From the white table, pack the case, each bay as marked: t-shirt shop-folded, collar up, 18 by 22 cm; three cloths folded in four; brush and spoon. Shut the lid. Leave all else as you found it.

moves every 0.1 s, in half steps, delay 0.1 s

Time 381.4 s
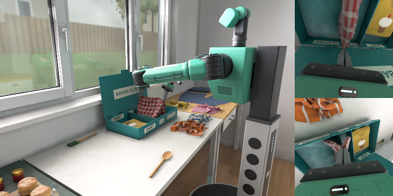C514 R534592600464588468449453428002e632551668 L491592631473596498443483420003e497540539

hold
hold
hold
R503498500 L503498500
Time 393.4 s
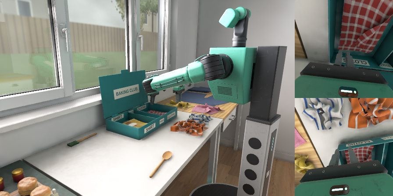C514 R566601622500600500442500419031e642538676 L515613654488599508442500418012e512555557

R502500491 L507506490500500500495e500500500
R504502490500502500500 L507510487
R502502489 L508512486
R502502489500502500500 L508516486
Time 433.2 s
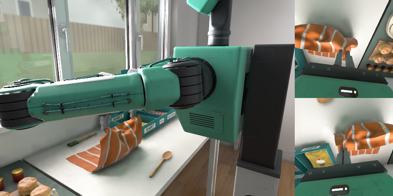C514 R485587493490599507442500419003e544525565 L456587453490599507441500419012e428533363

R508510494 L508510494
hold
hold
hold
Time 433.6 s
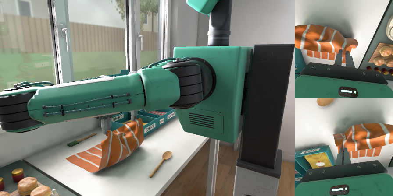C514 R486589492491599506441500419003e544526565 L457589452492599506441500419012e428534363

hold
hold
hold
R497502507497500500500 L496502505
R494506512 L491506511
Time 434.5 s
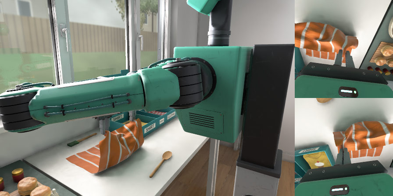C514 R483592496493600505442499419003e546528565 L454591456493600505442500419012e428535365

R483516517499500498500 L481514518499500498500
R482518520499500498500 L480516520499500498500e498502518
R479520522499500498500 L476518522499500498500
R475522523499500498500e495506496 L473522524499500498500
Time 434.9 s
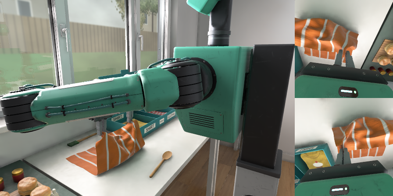C514 R478596500495600503442500419003e545531565 L449595460494600504442500419012e428536369

R475526523499500498500 L471526525499500498500
R472528523499500498500 L470528526499500498500
R470532524498500497500 L468530528498500497500
R469534525 L467534526
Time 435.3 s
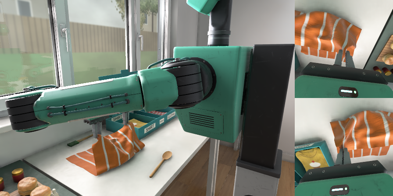C514 R472602505497600502442500419003e544533564 L442601466497600503442500419012e428539374

R469534525497498500500 L467536526499500498500
R467536523498498497500 L466536524499500498500
R469536525498500497500 L467536526498500497500
R470538524 L467538523
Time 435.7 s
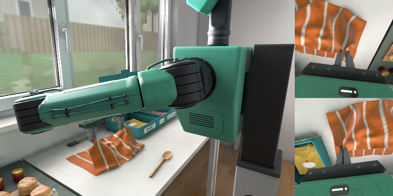C514 R464610511500600500442500419003e541538561 L434609471499600501442500419012e428543380

R471536521 L470536524e503512532
R472532520e480514482 L470534524
R477530519e484512484 L471532521
R477530519 L474530519
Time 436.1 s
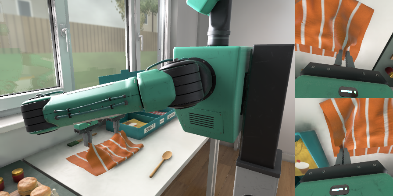C514 R458618515500600500442500419003e538542558 L427618477500600500442500419012e429546386

R478528518 L478528518
R480524514 L480526517
R482520513 L480522514
R484518512 L484518512
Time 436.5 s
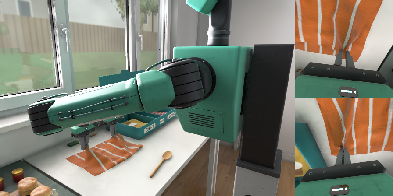C514 R453624519500600499442500419003e536545555 L421624481500600500442500419012e430549390

R487516509 L488516511
R489514508 L487514509
R490512510 L489512508
R491512509 L491512509
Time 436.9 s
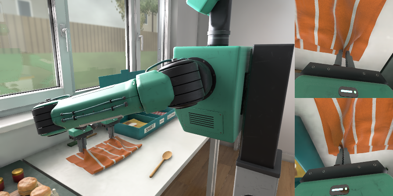C514 R449628521500600500442500419003e534547553 L418628483500600501442500419012e431551393

hold
R500500500
hold
hold
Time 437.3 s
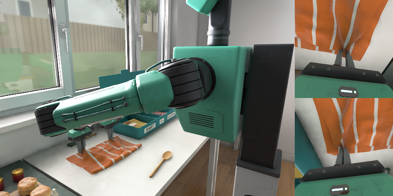C514 R448630522500600500442500419003e533548552 L417630484500600501442500419012e432551394

L500498500
hold
hold
R502496499
hold
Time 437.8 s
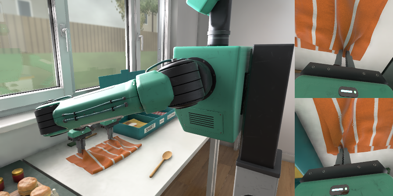C514 R448630522500600500442500419003e533548552 L416630484500600501442500419012e432551394

hold
hold
R502500503 L500498497
R503502508 L498498497
R505504511 L497498495499500498500
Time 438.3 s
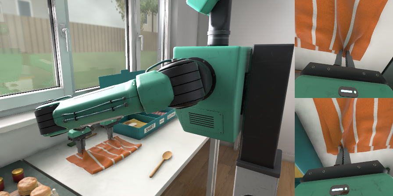C514 R448630522500600500442500419003e534548552 L416630484500600501442500419012e432551394

R505506514 L495498493
R504504512 L497496495
R504502509502500499512 L497496495498500501512
R507500510 L495498493
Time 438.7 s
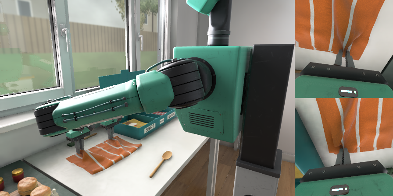C514 R448631525500600500442500419003e534549552 L415629483501600500442500419012e431551394

R511498512500500500518 L495498489500500500517
R512498513 L492498486
R511498512500500500508e503496505 L494498487500500500508
R509498509 L495498489
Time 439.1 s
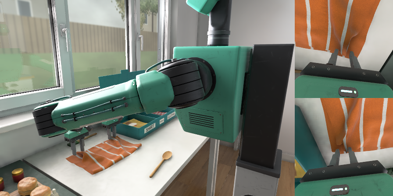C514 R450631528500600500442500419036e536548554 L413629480501600500442500419045e431551392

R507498507 L496496491
hold
R506496501 L502496499
R503484500 L502488499
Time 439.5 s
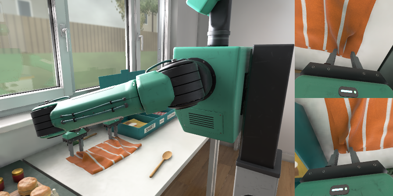C514 R451631529500600500442500419036e537548555 L412629479501600500442500419045e431551391

R503470500 L502474499e496484505
R502456499 L502462499
R502448499 L503456500
R502450499 L503458500
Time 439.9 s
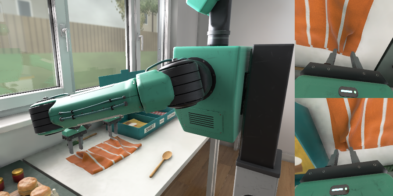C514 R451624529500600500442500419036e538544557 L412624479501600500442500419045e430547390

R502458499 L500460500
R502474499 L502478499
hold
hold
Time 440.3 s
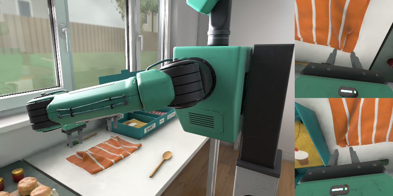C514 R451617529500600500442500419036e538541558 L412617479500600500442500419045e429545389

R503500500
hold
hold
R511496492 L505496504
R521494485500500500503 L507496510500500500503
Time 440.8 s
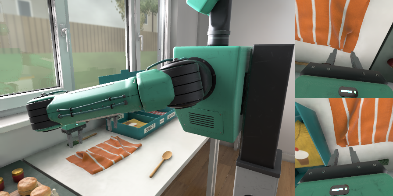C514 R451617529500600500442500419036e538541558 L412618479501600500442500419045e429545389

R528494480e509492509 L508498514
R530494476 L509498516
R531494471 L509498516
R531494468500500500503 L510498517501500502500
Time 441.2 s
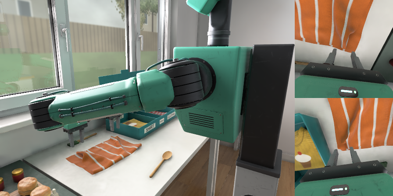C514 R457616524500600500442500419039e541540561 L413617482501600500442500419048e430545393

R535494463 L511500519
R537496456 L513500522501500502503
R537496452 L513500525
R536498450498500501505 L514500527e506496535
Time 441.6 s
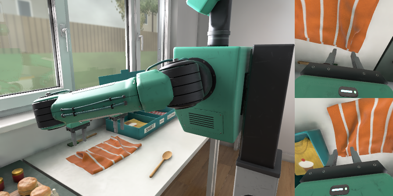C514 R464616516500600500442500419042e543540562 L416618487500600500442500419051e431546397

R533498447 L517502527e507500534
R530500442 L517504527e509506533
R523502432 L519508526
R517504427502500499504e467506474 L517510524
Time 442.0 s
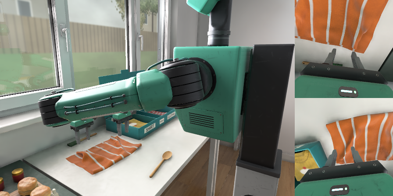C514 R471616504499600500442499419047e542542561 L419619493500600500442500419051e432546403

R509508427e464508470 L517512524
R503510429500500500500e464514467 L516514523500500500503
R500510434e467516467 L515516521
R497510444500500500503e470518468 L516516518
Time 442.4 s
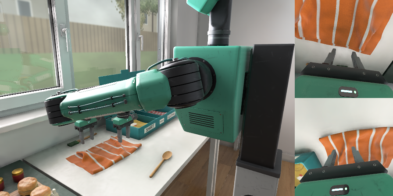C514 R472618488500600500442500419051e534544554 L422622499500600500442500419054e434548409

R495512452e475516471 L514514517
R494512460e476512473 L512512513
R491512467 L511510512
R493516473 L510510510
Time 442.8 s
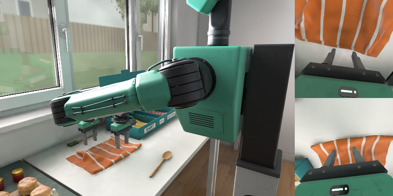C514 R471621478500600500442500419054e528546548 L424626502500600500442500419054e436550412

R494516477 L509508509
R494514482 L507508507
R496508488
hold
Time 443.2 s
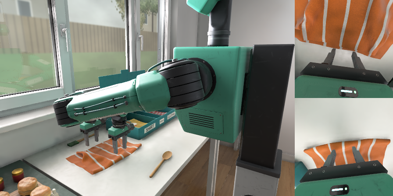C514 R469624473500600500442500419054e526549544 L426628504500600500442500419054e437552414

R503498500
hold
hold
hold
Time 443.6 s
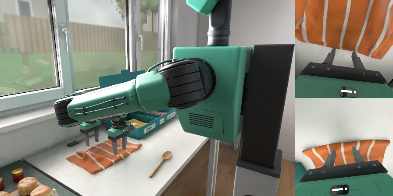C514 R469624473500600500442500419054e526549544 L426628504500600500442500419054e437552414

R502504499 L503502500500502500500
R503510500 L503504500
R503516500 L501508502500504500500
R501518502 L501510502500506500500
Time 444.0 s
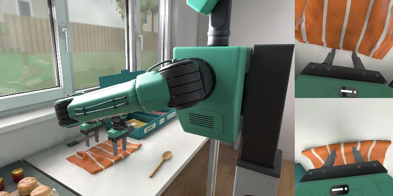C514 R469627474500600500442500419054e526550544 L425629504500600500440500420054e437552414

R503520500 L503512500500508500500
R503520500 L501512502500508500500
R502518499 L501510502
R502512499 L501506502501504502500
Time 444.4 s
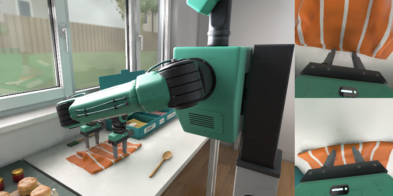C514 R469631474500600500442500419054e527553543 L425632505500600500436500423054e438554416

R503506500
hold
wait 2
L502500499
R502502499 L502504499
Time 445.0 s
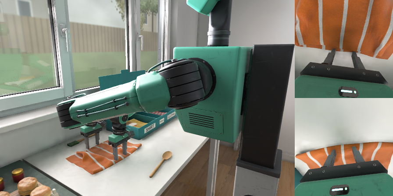C514 R469632474500600500442500419054e527553543 L425633505500600500435500424054e438554415

R502506499 L503506498
R502506499 L503506498500500500497
R502506499 L502508499500500500509
R502506499
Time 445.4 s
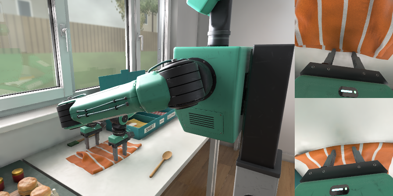C514 R469633474500600500442500419054e527554543 L425633505500600500435500424052e439554416

R503506500
R503508500
R503508500499500498500
R503506500
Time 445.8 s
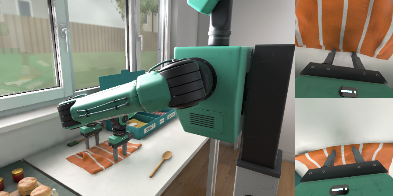C514 R469634474499600500442500419054e527555543 L425633505500600500435500424053e439554416

hold
R503506500500500500500
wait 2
L503506498
hold
R503506500500500500493 L502506499500500500494
hold
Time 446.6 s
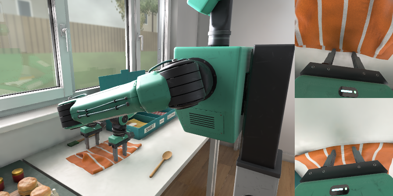C514 R469634474500600500442500419053e527555543 L425633505500600500435500424053e439554416

R503504500 L503508498
hold
R502506499500500500495 L503506498500500500495
hold
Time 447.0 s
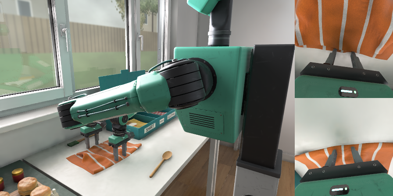C514 R469634474500600500442500419043e527555543 L425633505499600500435500424043e439554416

hold
L503508498
R503506500499500498494 L503508498499500498494
hold
R503504500500500500500
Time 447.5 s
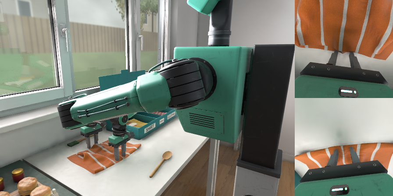C514 R469634474500600499442500419038e527555543 L425633505500600500435500424037e439555416

R503506500
R503506500500500500495 L502506499500500500495
hold
L502508499
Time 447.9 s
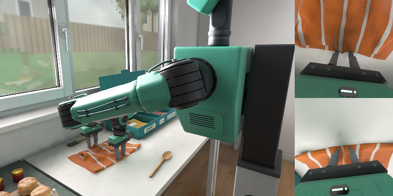C514 R469634474500600500442500419034e527555543 L425633505500600500435500424033e439555416

hold
R502506499500500500494 L503508498500498500495
hold
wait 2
R503506500500500500494 L502506499500500500494
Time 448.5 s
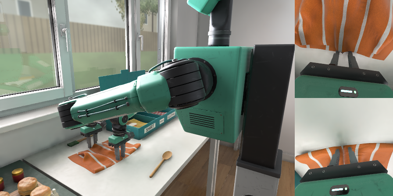C514 R469634474500600500442500419029e527555543 L425633505500600500436500423028e439555416

hold
L502508499
hold
R503504500500500500494 L503508498500500500495
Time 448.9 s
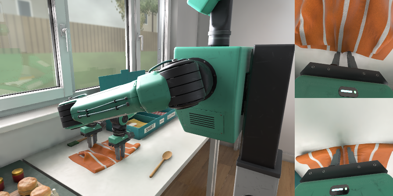C514 R469634474499600500442500419023e527555543 L425633505500600500436500424022e439555416

R503506500
hold
hold
R503506500499500498494 L502508499500500500494
hold
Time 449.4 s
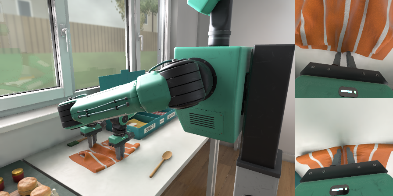C514 R469634474499600500442499419014e527555543 L425633505500600500435500424013e439555416

hold
hold
R503506500500500500495 L503506498500500500496
hold
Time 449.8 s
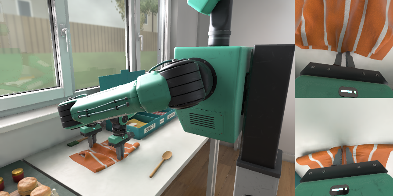C514 R469634474500600499442499419008e527555543 L425633505500600500435500424009e439555416

L502508499
hold
R501506502500500500497 L503508498500500500497
L503508498500500500497
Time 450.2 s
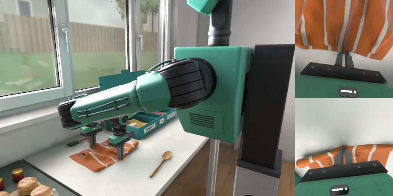C514 R469634474500600499441499419006e527555543 L425633505500600500435500424004e439555416

hold
hold
hold
R503506500502500499490
hold
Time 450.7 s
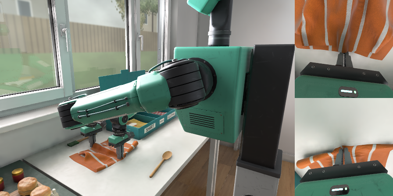C514 R469634474500600499441499419005e527555543 L426633505500600500435500424004e439555416

R503504500500500500500
R503506500
hold
hold
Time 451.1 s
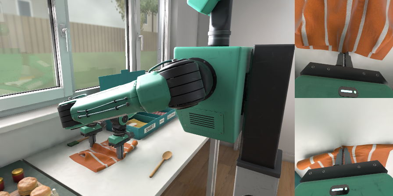C514 R469634474500600499441499419005e527555543 L426633505500600500435500424004e439555416

hold
hold
hold
hold
hold
hold
hold
hold
R503504500
hold
R503506500
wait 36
R503500500 L502504496
R503494500 L502498496498498501500
R502486499 L502490496
R502480499 L502480499500498500495
R502474499502500499500 L503472500
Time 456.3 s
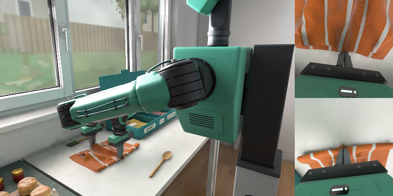C514 R469632474500600499441499419002e527554543 L426632505500600499436500423003e438554415

R503470500 L503468498
R502466499 L503466498501498502500
R502464499 L502464499502498503500
R502464499 L504464499
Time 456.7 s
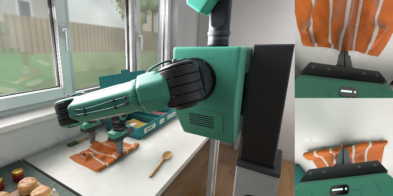C514 R469625474500600500441500419002e527550544 L426626505499600500437500422002e437551413

R502464499 L504464499501498502500
R503464500e495476503 L502466499501496502500
R503468500 L502470499
R502474499 L503474498501498502500
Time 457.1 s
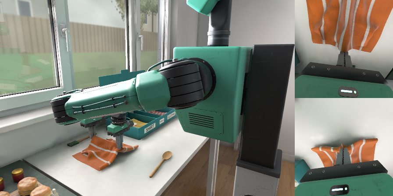C514 R469618474500600500441500419002e526546545 L426618505498600501438500421002e435548412

R502478499 L504478499
R502482499 L503480500e498486504
R502486499 L503484500
R503490500 L502490499
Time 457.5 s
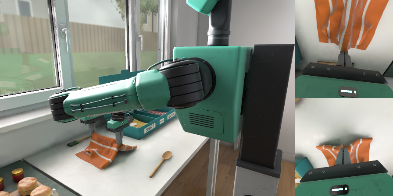C514 R468614474500600500441500419002e526544546 L426614505497600502439500421002e434545412

hold
hold
hold
R502490499 L503490500501498502500
R502480499 L503480500502498503500
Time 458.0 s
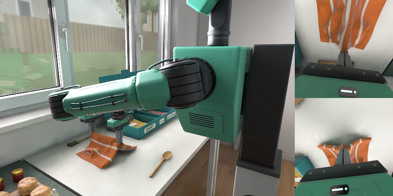C514 R468613474500600500441500419002e526543546 L426613504497600502439500421002e434545411

R500472500 L502472499
R501470502501498502500 L500468500501498502500
R500464503 L500462503502498503500
R500458503501500502500 L502458503502498503500
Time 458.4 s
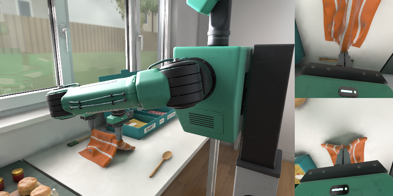C514 R468607474500600501442500418002e526540547 L426607505496600503440500420002e433542410

R501452504 L501452504502498503500
R499448506501500502500 L501446504503498505500
R499444506501500502500e500466507 L501442504503498505500e496472505
R497440507502500503500e500462507 L499438506503498505500e496466505
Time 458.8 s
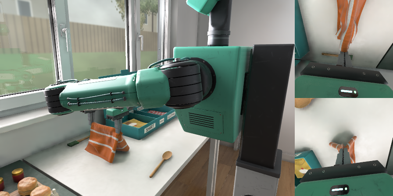C514 R468597475498600501442500419002e526534548 L426597506493600505441500419002e432536410

R497438507e503466508 L499436508503498505500
R499438508501500502500e501466504 L499438508
R497442510501500502500 L497440510502500503500
R497448510501500502500 L497448510503500505500
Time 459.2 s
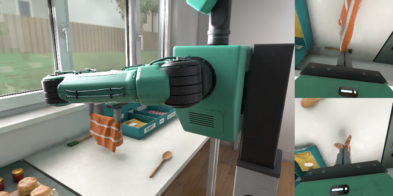C514 R467584477497600503442500419002e526526549 L425584507490599507442500419002e431530410

R497450510501500502500 L497450510503500505500
R499458508501500502500 L499456508502500503500
R499462508501500502500 L499462508502500503500
R497468507501500502500 L499468508
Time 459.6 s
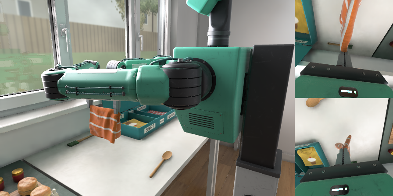C514 R466574479495600503442500419002e527521550 L424573509487599509442500419002e432525411

R499474506 L499474506
R501478504501500502500 L500478503501500502500
R501486502 L501486502
hold
